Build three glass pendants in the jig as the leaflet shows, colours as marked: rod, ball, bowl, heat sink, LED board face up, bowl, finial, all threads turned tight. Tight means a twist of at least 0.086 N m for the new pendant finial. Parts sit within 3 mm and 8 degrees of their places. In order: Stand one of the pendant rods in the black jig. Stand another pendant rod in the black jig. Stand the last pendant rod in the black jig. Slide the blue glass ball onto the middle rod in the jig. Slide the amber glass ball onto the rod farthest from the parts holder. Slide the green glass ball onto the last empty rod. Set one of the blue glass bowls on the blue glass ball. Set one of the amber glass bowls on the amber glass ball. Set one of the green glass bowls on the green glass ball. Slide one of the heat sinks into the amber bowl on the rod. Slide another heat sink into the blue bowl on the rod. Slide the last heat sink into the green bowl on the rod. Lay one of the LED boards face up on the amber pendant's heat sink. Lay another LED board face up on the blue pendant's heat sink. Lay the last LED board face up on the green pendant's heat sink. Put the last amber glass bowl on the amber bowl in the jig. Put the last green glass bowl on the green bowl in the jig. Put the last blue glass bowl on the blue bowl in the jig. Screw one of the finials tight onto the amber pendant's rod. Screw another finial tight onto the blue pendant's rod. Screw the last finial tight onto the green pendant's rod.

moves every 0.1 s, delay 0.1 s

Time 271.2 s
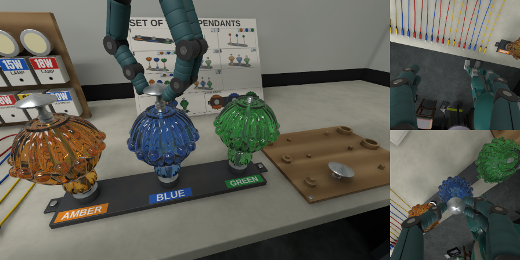C532 R487515301500600500591500458029t500477645i512523646m488523646e561456311 L393488254500600499593500537126t500575645i512426647m488426647e382423181 E482532

R500501500500530500500
R501501500500544500500
R501501500500554500500e501495500
R501501500500559499500
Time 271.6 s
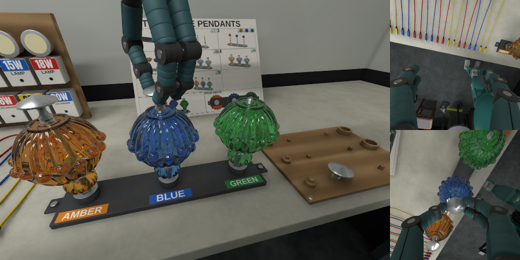C532 R487515301500600500558500418029t500477645i512523646m488523646e562455310 L393488254500600499593500537126t500575645i512426647m488426647e382423181 E482532

R501501500500560499500
R501501500500561500500e501494499
R501501500500560500500
R502501500500560499500
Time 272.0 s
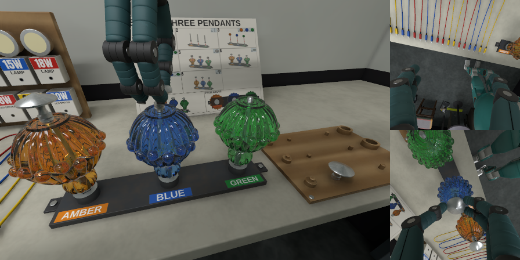C532 R488515301499600500473499404029t500477645i512523646m488523646e562452310 L393488254500600499593500537126t500575645i512426647m488426647e382423181 E482532

R501501499500560499500
R500501499500561500500e500492498
R500501499500560500500
R501501499500560499500
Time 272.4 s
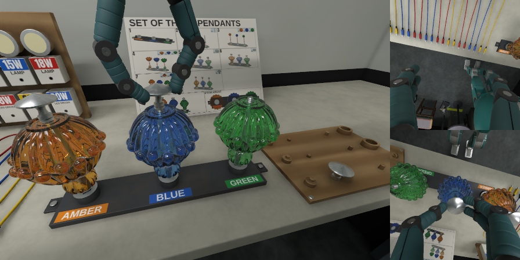C532 R488515300499600500408499460029t500477645i512523646m488523646e562450310 L393488254500600499593500537126t500575645i512426647m488426647e382423181 E482532

R500501499500560499500
R499501499500560499500e498492499
R500501499500560499500
R500501500500560499500
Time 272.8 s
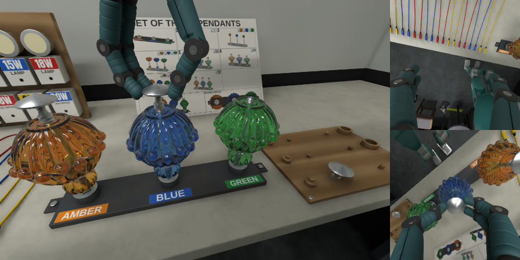C532 R488515300500600500411500546029t500477645i512523646m488523646e561448309 L393488254500600499593500537126t500575645i512426647m488426647e382423181 E482532

R500501500501560500500e498492498
R500501500501560500500
R499501500500560500500
R499501500499560499500e497492498
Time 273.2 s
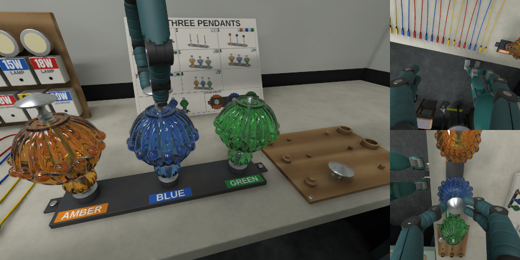C532 R488515300500600501480499598029t500477645i512523646m488523646e561444308 L393488254500600499593500537126t500575645i512426647m488426647e382423181 E482532

R499501500500559499500
R500502500500560500500
R500502501500558500500e498492497
R500501501500547500500
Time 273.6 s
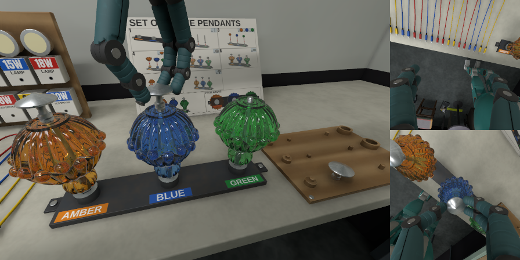C532 R487515300500600500563500578029t500477645i512523646m488523646e560441308 L393488254500600499593500537126t500575645i512426647m488426647e382423181 E482532

R500501500500533500500
R500501500500518500500
hold
hold
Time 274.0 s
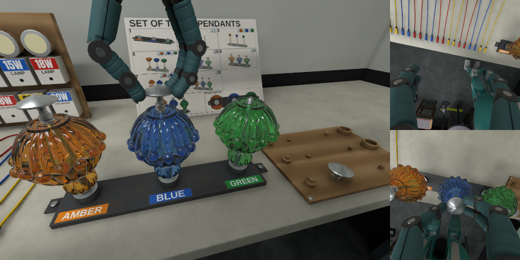C532 R487515300500600500589500545029t500477645i512523646m488523646e559439307 L393488254500600499593500537126t500575645i512426647m488426647e382423181 E482532

Rt500507498i500495499m500494499
Rt500502500i500498500m500498500
R500501500500498500500t500499500i500501500m500501500
R500501500500496500500t500498500i500502500m500502500
R500501500500487500500t500497500i500504500m500504500
R500500500500475500500t500496500i500504500m500504500
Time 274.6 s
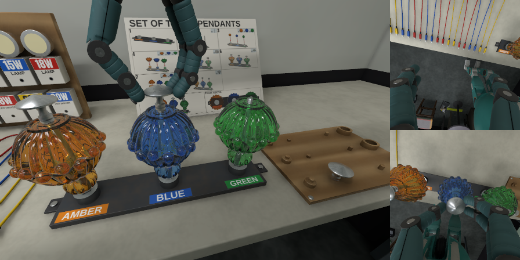C532 R487515300500600500588500547032t500475646i512524646m488524647e559439307 L393488254500600499593500537126t500575645i512426647m488426647e382423181 E482532

R500499499500461500500t500495500i500504500m500504500
R500499499499450500500e502505502
R500500500499446500500
R501499500500444501500i500501500
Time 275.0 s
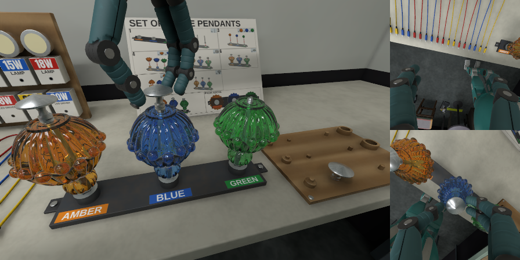C532 R487515300500600500552500585041t500470646i512528646m488529647e560441307 L393488254500600499593500537126t500575645i512426647m488426647e382423181 E482532

R501499500500444501500e503506502
R501499500500445500500
R501500500500445500500
R500500500499444500500
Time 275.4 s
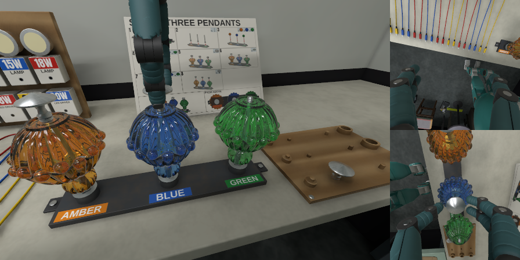C532 R488514300500600500473500596042t500469646i512529646m488529647e561444308 L393488254500600499593500537126t500575645i512426647m488426647e382423181 E482532

R501501501499444500500e501506501
R500500501500443501500
R500500501500444501500
R501501500500444500500
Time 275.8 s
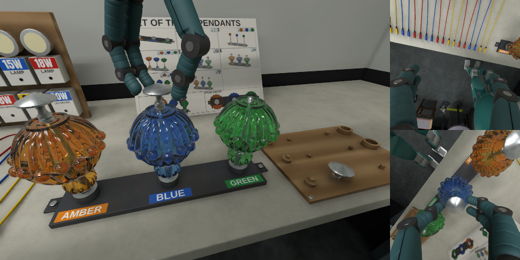C532 R488514300500600500411500545042t500469646i512529646m488529647e561447309 L393488254500600499593500537126t500575645i512426647m488426647e382423180 E482532

R500500501500445500500e500504501
R500500501500445500500
R499500501500444500500
R499500500500444500500e500505500
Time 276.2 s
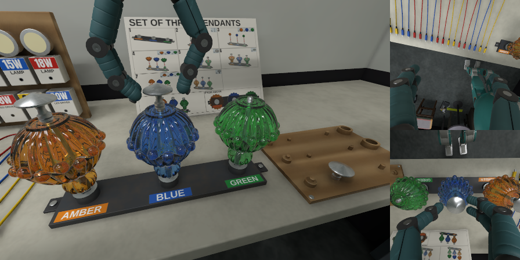C532 R488514301500600500406500465042t500469646i512529646m488529647e562450310 L393488254500600499593500537126t500575645i512426647m488426647e382423181 E482532

R500500500500444500500
R500500501500445500500
R500502500499445500500
R499500501499444500500e500503501
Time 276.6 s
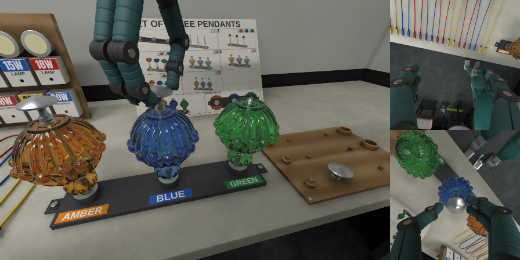C532 R488515301500600500463500407042t500469646i512529646m488529647e562453310 L393488254500600499593500537126t500575645i512426647m488426647e382423181 E482532

R499499501500444501500
R499499500500445501500
R499500499500444500500
R499501499500445500500e498503501
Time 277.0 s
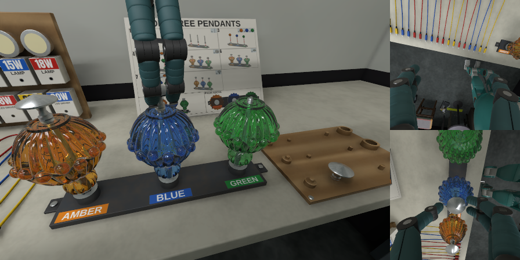C532 R488515301500600500543500409042t500469646i512529646m488529647e562455310 L393488254500600499593500537126t500575645i512426647m488426647e382423181 E482532

R499501500500456500500
R500500500500468500500
R500499500500482501500
hold
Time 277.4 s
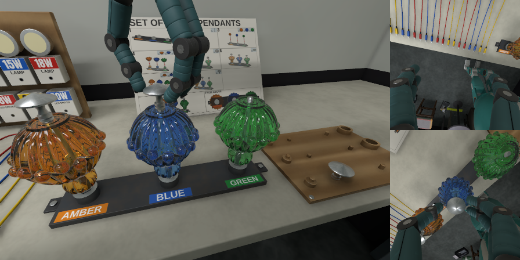C532 R487515301500600500589500455042t500469646i512529646m488529647e561456311 L393488254500600499593500537126t500575645i512426647m488426647e382423181 E482532

hold
hold
Rt500509500i500492500m500491500
Rt500512500i500489500m500488500
R500500499500501500500t500512500i500489500m500488500
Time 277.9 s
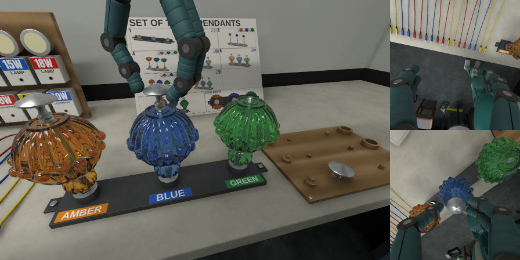C532 R487515301500600500592500460040t500471646i512528646m488528647e561456311 L393488254500600499593500537126t500575645i512426647m488426647e382423181 E482532

R500500500500503500500t500501499i500501500m500499499
R500500500500513499500t500505497i500499499m500497498
R500500500500525499500t500509496i500496498m500494497
R500500500500539500500i500494498m500492498e500495499
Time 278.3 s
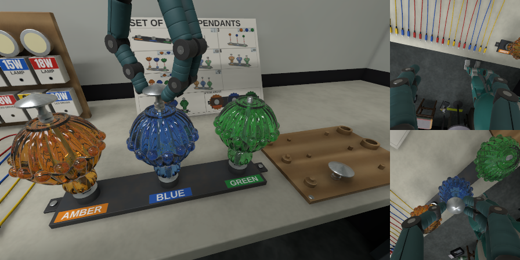C532 R487514301500600500588500452031t500476646i512523647m488524647e561456311 L393488254500600499593500537126t500575645i512426647m488426647e382423181 E482532

R500500500500549500500t500510497i500493498m500491497
R501499500500555500500
R501500500500556500500e501494499
R501500500500556499500
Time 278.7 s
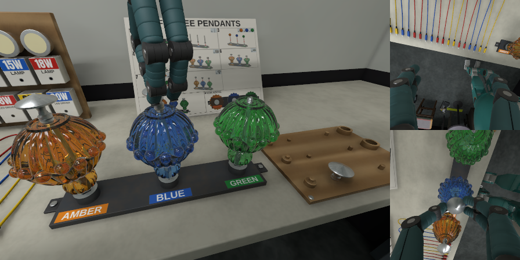C532 R487515301500600500538500408029t500477645i512523646m488523646e561455310 L393488254500600499593500537126t500575645i512426647m488426647e382423181 E482532

R501499500500556499500
R501499500501556500500
R501499500501557500500e500493499
R500500499500557500500
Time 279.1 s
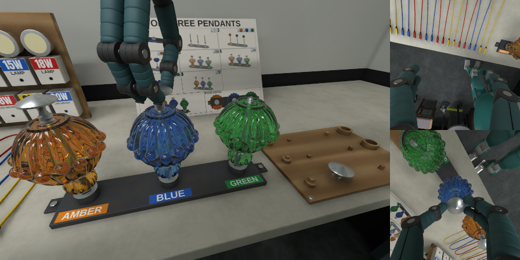C532 R488515301500600500458500409029t500477645i512523646m488523646e562453310 L393488254500600499593500537126t500575645i512426647m488426647e382423181 E482532

R500500499500556500500
R500499499500556500500e499493499
R500500499500556499500
R500500499500556499500
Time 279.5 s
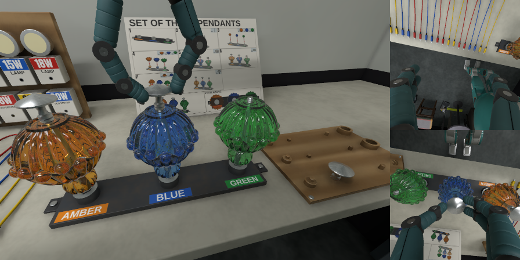C532 R488515300500600500405500470029t500477645i512523646m488523646e562450310 L393488254500600499593500537126t500575645i512426647m488426647e382423181 E482532

R500499500500556500500e499492498
R500500500500556500500
R500500499500556500500
R499500499500557500500
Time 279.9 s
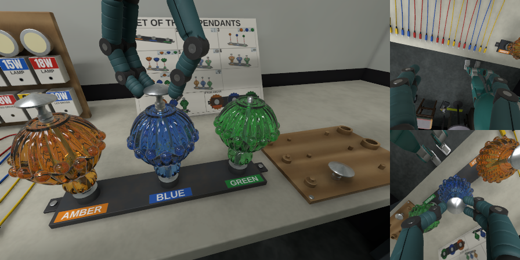C532 R488515300500600500413500550029t500477645i512522646m488523646e561447309 L393488254500600499593500537126t500575645i512426647m488426647e382423181 E482532

R499500500500556499500e498491498
R499500500500556499500
R499500500501556500500
R500500500501556500500
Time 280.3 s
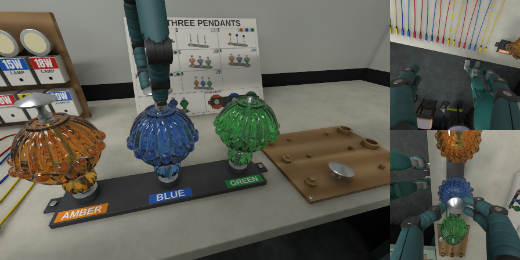C532 R487515300500600500479501598029t500477645i512522646m488523646e560444308 L393488254500600499593500537126t500575645i512426647m488426647e382423181 E482532

R500500501500556499500e498490497
R500500501500556500500
R499500500500555500500
R500500500500545500500
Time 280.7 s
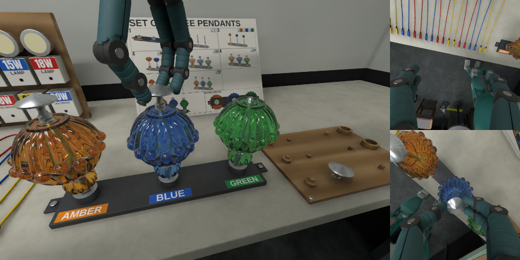C532 R487515300500600500558500582029t500477645i512522646m488523646e560441307 L393488254500600499593500537126t500575645i512426647m488426647e382423181 E482532

R500500501500532499500
R500500500500517499500
R500500500500506500500
hold
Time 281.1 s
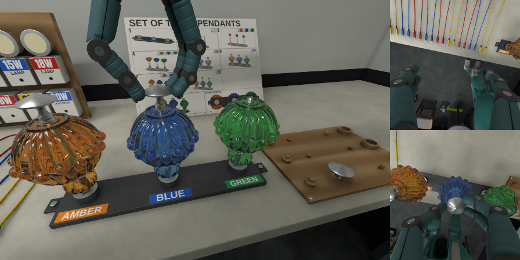C532 R487515300500600500590500544029t500477645i512522646m488523646e559439307 L393488254500600499593500537126t500575645i512426647m488426647e382423181 E482532

hold
Rt500507498i500495499m500494499
Rt500502500i500498500m500498500
R500500500500499500500t500499500i500501500m500501500
R500500500500497500500t500498500i500502500m500502500
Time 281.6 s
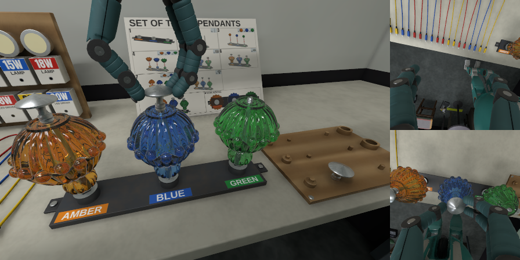C532 R487515300500600500590500544030t500476646i512523646m488524647e559439307 L393488254500600499593500537126t500575645i512426647m488426647e382423181 E482532

R500500500500487500500t500497500i500504500m500503500
R500500500500475500500t500496500i500504500m500504500e500500500
R500500499500461500500t500495500i500504500m500504500
R500500499500451500500i500503500
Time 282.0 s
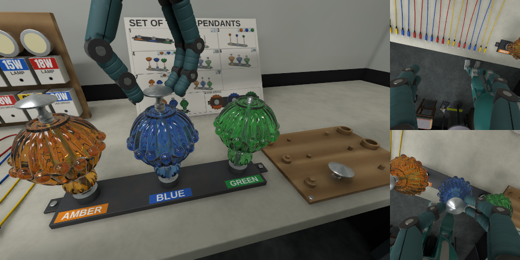C532 R487515300500600500576500566037t500472646i512527646m488527647e559440307 L393488254500600499593500537126t500575645i512426647m488426647e382423181 E482532

R501500499500445500500
R501500499500444501500e503507502
R501500500499444501500i500501500
R500500500499444500500
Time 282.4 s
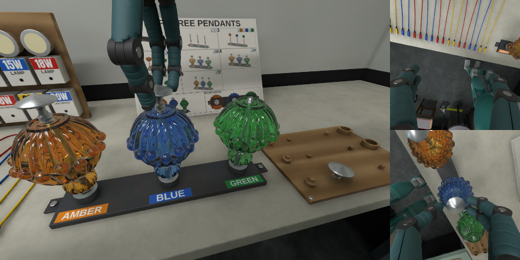C532 R487515300500600500505500600042t500469646i512529646m488529647e560443308 L393488254500600499593500537126t500575645i512426647m488426647e382423181 E482532

R500500500500444500500e501506502
R501500500500443501500
R501500501500444501500
R501500501500444500500e501506501
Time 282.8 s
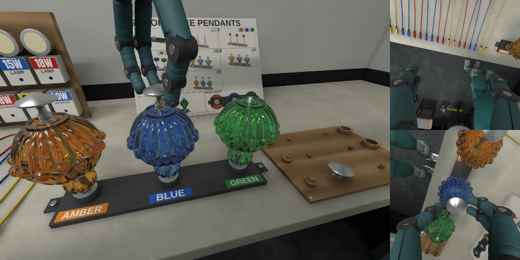C532 R488515300500600500429500571043t500469646i512529646m488529647e561446309 L393488254500600499593500537126t500575645i512426647m488426647e382423181 E482532

R500501500500444500500
R499500500500444500500
R500500501500444500500e500505501
R500500501500444500500
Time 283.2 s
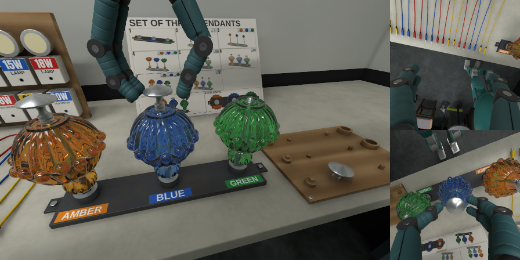C532 R488515300500600500400500496043t500469646i512529646m488529647e561449309 L393488254500600499593500537126t500575645i512426647m488426647e382423181 E482532

R500500501500443500500
R500500500499443500500
R500500501499444500500e500504501
R499500501500444501500
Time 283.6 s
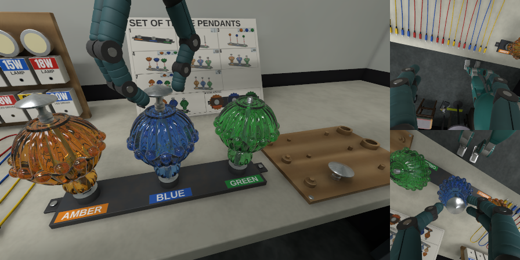C532 R488515301500600500436500423043t500469646i512529646m488529647e562452310 L393488254500600499593500537126t500575645i512426647m488426647e382423181 E482532

R499500500500444501500
R499500500500444500500e499503500
R499500500500444500500
R499500500500444500500
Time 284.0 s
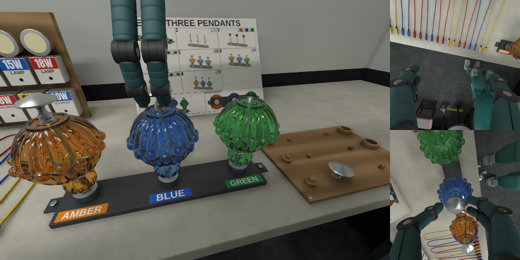C532 R487515301500600500513500401043t500469646i512529646m488529647e561454310 L393488254500600499593500537126t500575645i512426647m488426647e382423181 E482532

R500501500500444500500
R499500500500446501500e500503501
R499500500500455501500
R500500500500468500500
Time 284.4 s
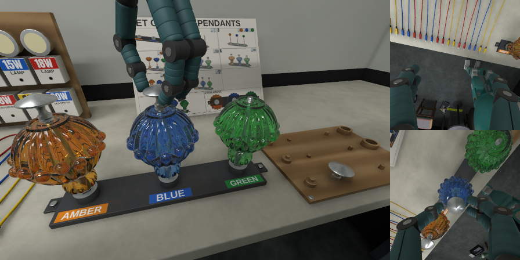C532 R487515301500600500580500440043t500469646i512529646m488529647e561455310 L393488254500600499593500537126t500575645i512426647m488426647e382423181 E482532

R500499499500482500500
hold
R500500500
hold
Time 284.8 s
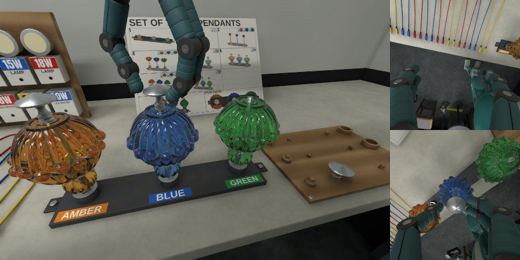C532 R487515301500600500592500460043t500469646i512529646m488529647e561456311 L393488254500600499593500537126t500575645i512426647m488426647e382423181 E482532

Rt500504500i500496500m500496500
Rt500512500i500488500m500488500
Rt500512500m500488500
R500500501500501500500t500503500i500499500m500499500
R500500501500503500500t500503498i500500499m500498498
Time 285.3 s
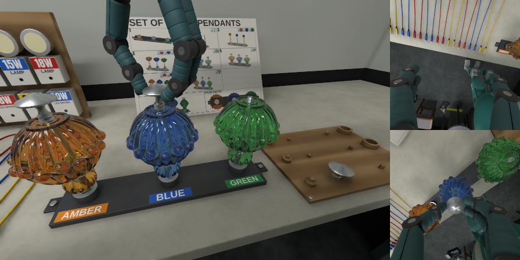C532 R487515301500600500591500460029t500476646i512523647m488523648e561456311 L393488254500600499593500537126t500575645i512426647m488426647e382423181 E482532

R500500500500513500500t500507497i500496498m500495498
R500500500500525500500t500508497i500494498m500493498
R501500500500538499500m500493498e500495499
R501500500500549499500t500509497i500492498m500491498
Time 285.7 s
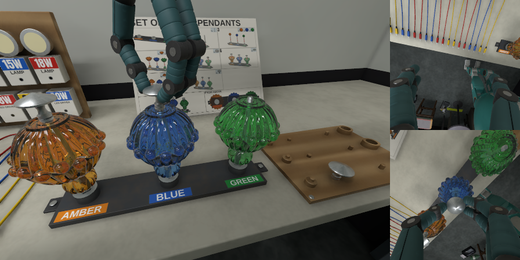C532 R487515301500600500578500437029t500477645i512523646m488523647e561456311 L393488254500600499593500537126t500575645i512426647m488426647e382423181 E482532

R501499500500555500500
R501500500500556500500e501494499
R501500500500556499500
R501499500500556499500
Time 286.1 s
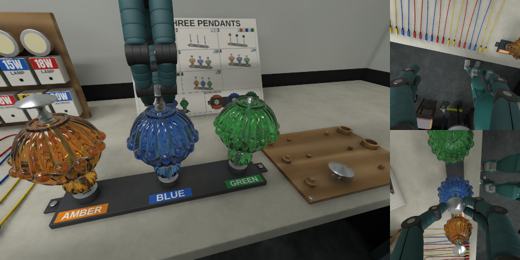C532 R488515301500600500509500400028t500477645i512522646m488523647e562454310 L393488254500600499593500537126t500575645i512426647m488426647e382423181 E482532

R500500500501556500500
R500500500501556500500e500493499
R501500500500556499500
R501500499500556499500
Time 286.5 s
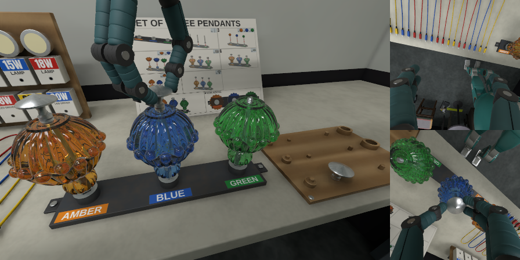C532 R488515301500600500433500426028t500477645i512522646m488523647e562452310 L393488254500600499593500537126t500575645i512426647m488426647e382423181 E482532

R500500499500556500500
R500500499500556500500e500492499
R500500499500557500500
R500500499500556499500
